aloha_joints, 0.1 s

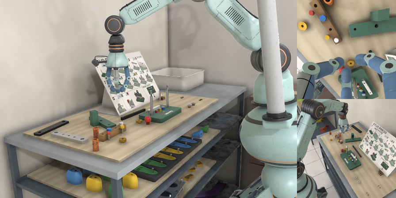R joints -30 31 80 -5 62 92, 483 282 180, 0 0 -100, 51 -86 0, 18, tips 0 -13 147, 22 13 147, -12 7 147. Torso joints 249. Base. Camera -271 1203 441, 53 -81 -25, -84 -55 -3
[-0.526, 0.536, 1.389, -0.093, 1.078, 1.600, 0.13, 0.000, -0.013, 0.147, 0.022, 0.013, 0.147, -0.012, 0.007, 0.147, 0.249, 0.000, 0.000, 0.000]

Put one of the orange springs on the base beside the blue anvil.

[-0.586, 0.641, 1.269, -0.098, 1.094, 1.664, 0.13, 0.000, -0.013, 0.146, 0.021, 0.012, 0.146, -0.012, 0.007, 0.147, 0.249, 0.000, 0.000, 0.000]
